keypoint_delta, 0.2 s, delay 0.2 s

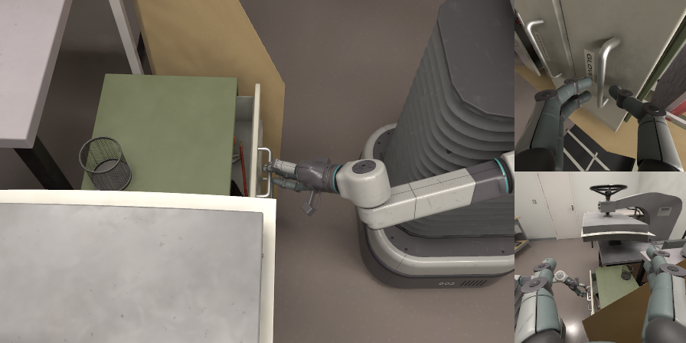R -30 533 886, -17 14 -98, -99 -3 17, 126, tips 0 -75 146, 12 74 147, -12 74 147. L 36 1065 564, -75 54 37, -57 -82 3, 24, tips 0 21 145, 12 -20 146, -12 -20 146. Camera 1157, 0 88 47, 100 0 0

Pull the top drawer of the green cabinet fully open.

R500500500501500500501500500 L495503503509513499493489500t500493500i500508500m500508500
